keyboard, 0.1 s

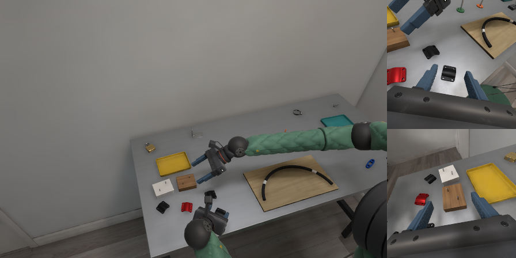R -3 902 672, -82 53 -21, -25 0 97, 84. L 75 909 491, 36 63 69, 88 0 -47, 60. Camera 973, -1 69 72, 100 2 0

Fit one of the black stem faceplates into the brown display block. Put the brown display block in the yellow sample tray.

R> a4 f6 s1 L> d2 f6 w3
